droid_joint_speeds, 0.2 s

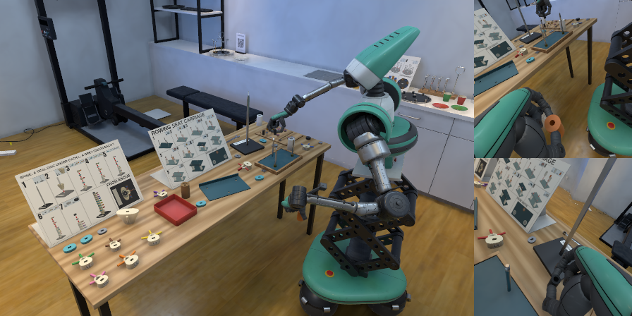R joints 108 60 -119 105 -105 27 -131, 554 -167 122, -5 33 -94, 98 20 2, 4, tips 18 33 106, 18 59 108, 7 45 63, -10 43 56, -22 42 50. L joints -34 28 52 118 92 -99 -54, 208 400 76, -24 -25 -94, -71 71 0, 12, tips 17 -28 107, 18 -64 108, 6 -45 63, -10 -43 56, -22 -42 51. Torso joints 213. Base. Camera -54 1468 940, 40 -77 -49, -89 -46 1

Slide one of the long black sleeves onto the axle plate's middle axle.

[0.08, -0.21, 0.17, 0.16, 0.27, 0.16, -0.22, 1.00, 0.000, 0.000, 0.000, 0.000, 0.000, 0.000, 0.000, 0.000, 0.000, 0.000, 0.000, 0.000, 0.000, 0.000, 0.000, 0.00, 0.00, 0.00, 0.00, 0.00, 0.00, 0.00, 1.00, 0.000, 0.000, 0.000, 0.000, 0.000, 0.000, 0.000, 0.000, 0.000, 0.000, 0.000, 0.000, 0.000, 0.000, 0.000, 0.000, 0.000, 0.000, 0.00]
